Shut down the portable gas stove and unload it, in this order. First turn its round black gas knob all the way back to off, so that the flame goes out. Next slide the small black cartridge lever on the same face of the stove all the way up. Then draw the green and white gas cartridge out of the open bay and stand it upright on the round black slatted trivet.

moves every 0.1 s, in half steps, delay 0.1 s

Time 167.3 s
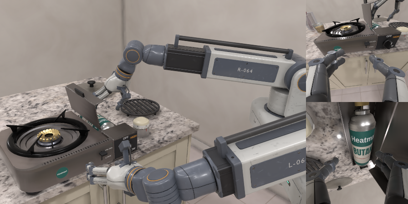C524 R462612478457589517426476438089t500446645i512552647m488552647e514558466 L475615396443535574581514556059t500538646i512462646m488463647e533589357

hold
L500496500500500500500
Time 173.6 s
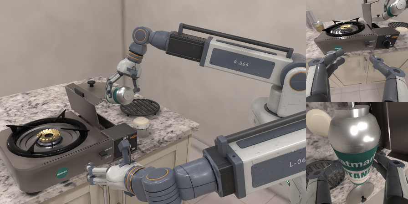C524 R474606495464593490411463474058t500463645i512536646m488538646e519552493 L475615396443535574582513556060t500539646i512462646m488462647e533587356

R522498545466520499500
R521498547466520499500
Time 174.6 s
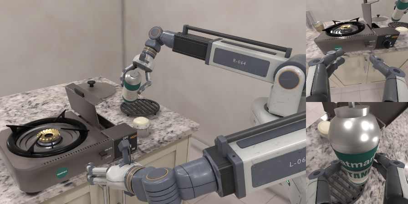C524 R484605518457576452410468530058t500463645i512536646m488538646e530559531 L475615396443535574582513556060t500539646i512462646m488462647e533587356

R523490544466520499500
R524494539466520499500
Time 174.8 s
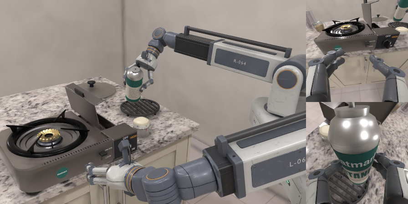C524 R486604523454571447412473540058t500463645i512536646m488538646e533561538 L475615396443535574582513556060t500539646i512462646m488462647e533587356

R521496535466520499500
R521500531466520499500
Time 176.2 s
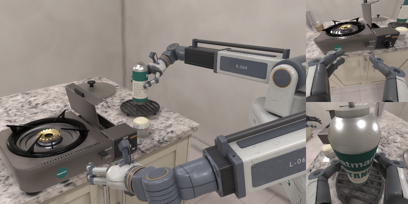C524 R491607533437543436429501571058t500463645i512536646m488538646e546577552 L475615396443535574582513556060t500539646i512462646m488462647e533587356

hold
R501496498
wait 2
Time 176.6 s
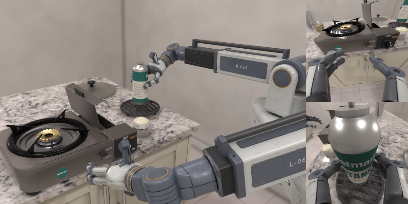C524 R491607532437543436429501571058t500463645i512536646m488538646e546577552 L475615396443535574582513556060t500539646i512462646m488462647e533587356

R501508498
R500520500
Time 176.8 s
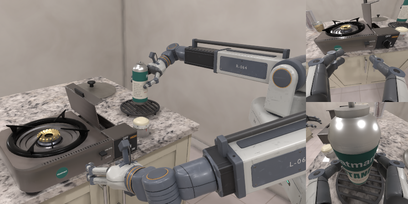C524 R491607532437543436429501571058t500463645i512536646m488538646e546577552 L475615396443535574582513556060t500539646i512462646m488462647e533587356

R498522499
R501516498
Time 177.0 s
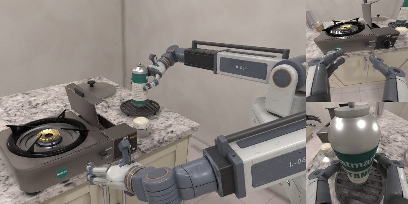C524 R491610532437543436429501571058t500463645i512536646m488538646e545579552 L475615396443535574582513556060t500539646i512462646m488462647e533587356

R501512498
R503508499
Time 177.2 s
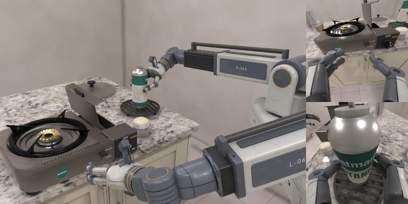C524 R491612532437543436429501571058t500463645i512536646m488538646e545581552 L475615396443535574582513556060t500539646i512462646m488462647e533587356

hold
R503502499
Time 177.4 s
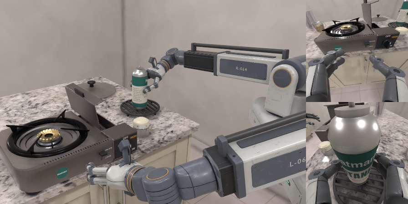C524 R491612532436543436429501571057t500463645i512536646m488538646e545582552 L475615396443535574582513556060t500539646i512462646m488462647e533587356

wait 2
Rt500519496i500484497m500484497
Rt500499500i500499500m500499500
Rt500499500i500501500m500501500
Rt500498500i500502500m500502500
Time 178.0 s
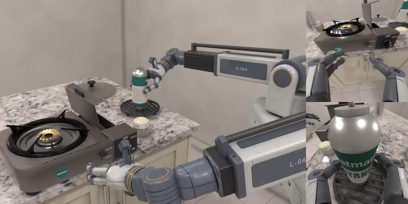C524 R491612532436543436429501571061t500461645i512537646m488540646e545582552 L475615396443535574582513556060t500539646i512462646m488462647e533587356

Rt500497500i500503500m500503500
Rt500493500i500508500m500508500
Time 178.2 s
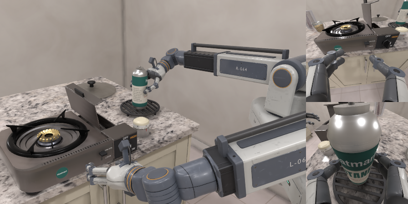C524 R491613532436543436429501571063t500460645i512539646m488541646e545582552 L475615396443535574582513556060t500539646i512462646m488462647e533587356

R501498498t500493500m500507500
Rm500503500
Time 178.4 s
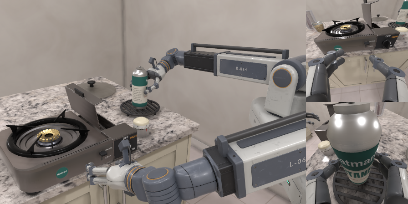C524 R491613532437543436429501571071t500456645i512543647m488545647e545582552 L475615396443535574582513556060t500539646i512462646m488462647e533587356

Rt500498501i500502500
hold
R509494508t500493500i500508500m500507500
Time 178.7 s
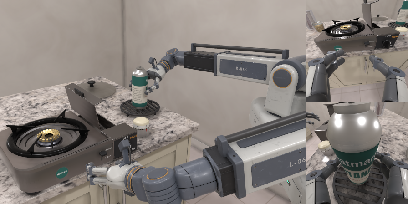C524 R491613532437543436429501571077t500452645i512546647m488547646e545582552 L475615396443535574582513556060t500539646i512462646m488462647e533587356

R525486521t500489500i500512500m500511500
R541476538t500490500m500510500
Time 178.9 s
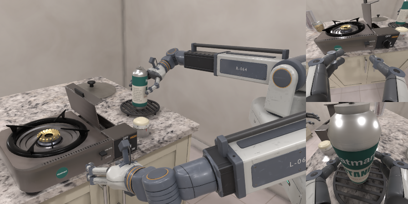C524 R492612533437543436429501571084t500449646i512550647m488550647e546582552 L475615396443535574582513556060t500539646i512462646m488462647e533587356

R551464551
R557456556
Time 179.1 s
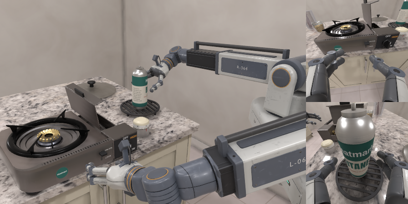C524 R496610537436543436429501571097t500442646i512557647m488557647e549581555 L475615396443535574582513556060t500539646i512462646m488462647e533587356

R560452560
R548460549
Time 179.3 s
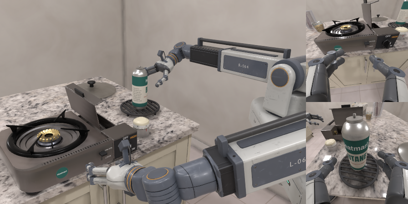C524 R502606543436543436429501571099t500441646i512557647m488557647e553577560 L475615396443535574582513556060t500539646i512462646m488462647e533587356

R527476525
hold
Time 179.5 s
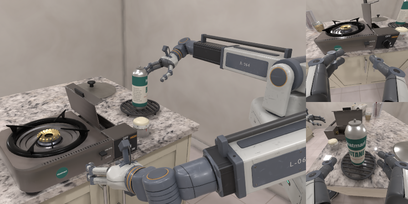C524 R506602548436543436429501571099t500441646i512557647m488557647e557574564 L475615396443535574582513556060t500539646i512462646m488462647e533587356

hold
hold
hold
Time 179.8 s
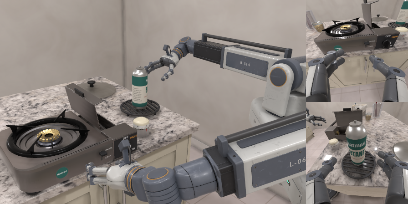C524 R507602548436543436429501571099t500441646i512557647m488557647e558573565 L475615396443535574582513556060t500539646i512462646m488462647e533587356

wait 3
R502498501
hold
hold
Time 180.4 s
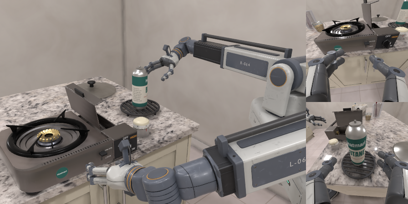C524 R507602548436543436429501571099t500441646i512557647m488557647e558573565 L475615396443535574582513556060t500539646i512462646m488462647e533587356

hold
hold
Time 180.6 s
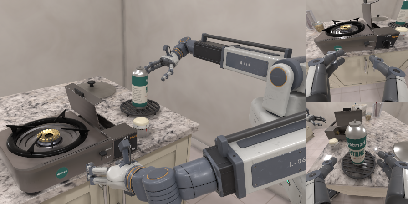C524 R507602548437543436429501571099t500441646i512557647m488557647e558573565 L475615396443535574582513556060t500539646i512462646m488462647e533587356

hold
hold
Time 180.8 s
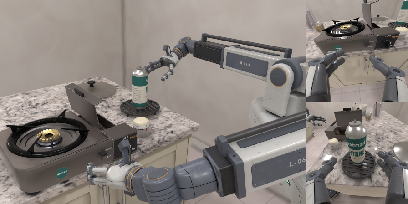C524 R507602548436543436429501571099t500441646i512557647m488557647e558573565 L475615396443535574582513556060t500539646i512462646m488462647e533587356

hold
hold
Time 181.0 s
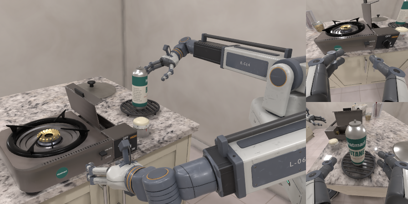C524 R507602548437543436429501571099t500441646i512557647m488557647e558573565 L475615396443535574582513556060t500539646i512462646m488462647e533587356

done
